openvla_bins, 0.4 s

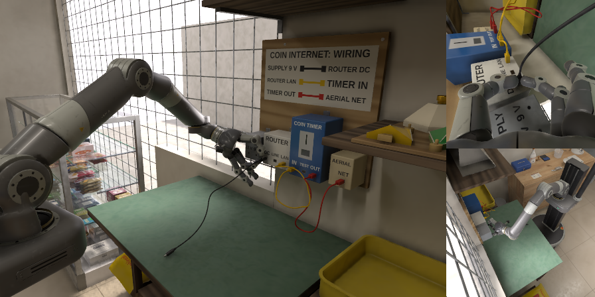R 139 42 1134, 84 49 -23, -32 79 51, 4, tips 0 -17 158, 30 94 176, 0 10 162, -30 95 176. Camera 1384, 0 -96 -27

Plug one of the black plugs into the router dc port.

129 127 129 128 128 128 1 128 128 128 128 128 128 128 128 128 128 128 128
